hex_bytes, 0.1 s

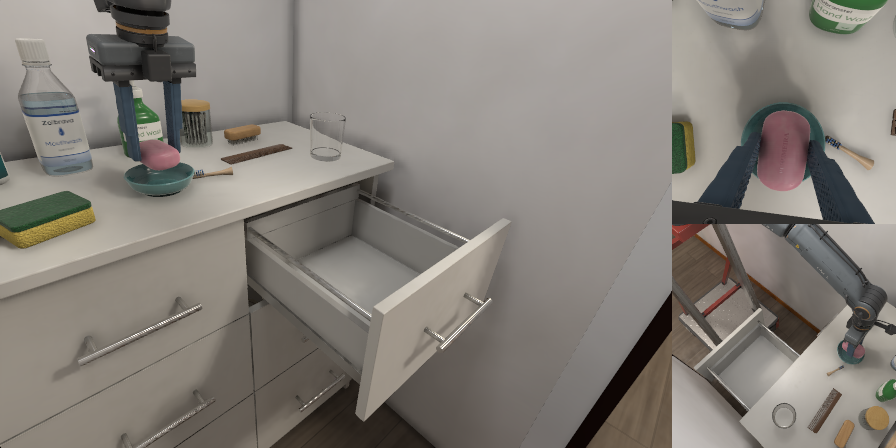R -284 207 582, -12 99 11, 68 0 73, 54. Camera 492, 4 49 87, 100 -7 0

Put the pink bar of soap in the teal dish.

7ED801869800800800A7D
